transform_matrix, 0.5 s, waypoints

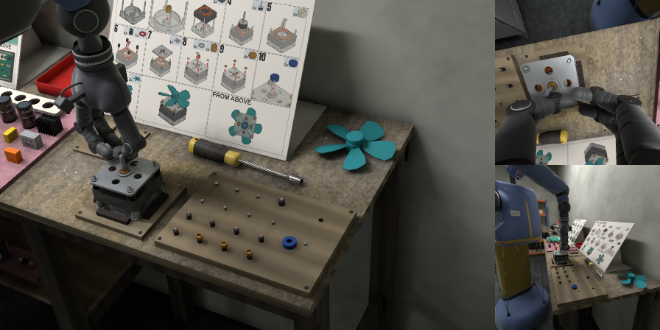R 594 52 63, -1 0 -100, -69 73 0, 0, tips 0 -12 160, 15 1 156, -15 13 162. Camera 787 -917 766, 2 79 -62, 99 -9 -7
matrix: -0.725 -0.688 -0.009 0.594 -0.688 0.725 -0.004 0.052 0.009 0.003 -1.000 0.063; gripper: 0.000; thumb: 0.000 -0.012 0.160; index: 0.015 0.001 0.156; middle: -0.015 0.013 0.162

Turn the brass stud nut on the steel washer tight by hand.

matrix: -0.723 -0.691 -0.009 0.594 -0.691 0.723 -0.004 0.052 0.009 0.003 -1.000 0.062; gripper: 0.010; thumb: 0.000 -0.017 0.159; index: 0.015 0.014 0.159; middle: -0.015 0.017 0.161
